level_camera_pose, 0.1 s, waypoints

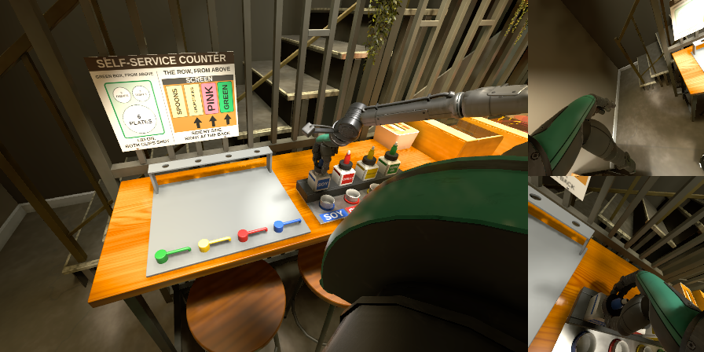R 185 403 603, 2 100 0, -13 0 99, 35, tips 15 21 124, 24 70 125, 6 71 126, -10 42 56, -22 42 51. L -492 -15 -126, 0 100 0, 71 0 -71, 96, tips 15 12 123, 21 -106 124, 4 -106 125, -13 -107 122, -28 -104 102. Base. Head -45 36. Camera 522, 0 59 80, 100 -1 0
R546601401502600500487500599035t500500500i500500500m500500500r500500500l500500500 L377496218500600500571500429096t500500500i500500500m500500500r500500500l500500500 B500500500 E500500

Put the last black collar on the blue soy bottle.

R546600401502600500542499591021t501511498i499494499m500495499l501499501 B500501500 E501500
